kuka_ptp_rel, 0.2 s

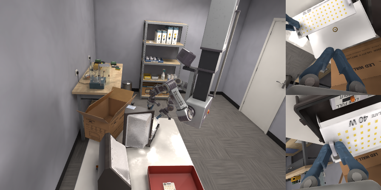R joints 111 0 49 119 41 37 6, 364 -3 165, 56 28 -78, -29 95 13, 7. L joints 148 5 31 106 30 -39 -24, 400 126 310, 9 3 -100, 45 89 6, 0. Torso joints 567. Base. Camera -235 1349 1123, 46 -77 -44, -84 -54 8

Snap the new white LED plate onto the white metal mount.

R: PTP_REL {A1 -1.58, A2 -1.94, A3 -0.78, A4 -1.66, A5 -1.17, A6 2.90, A7 -1.08}
R: GRIP(0.0)
L: PTP_REL {A1 -5.18, A2 -1.01, A3 -2.17, A4 -0.72, A5 -1.89, A6 6.21, A7 -2.12}
L: GRIP(0.8)
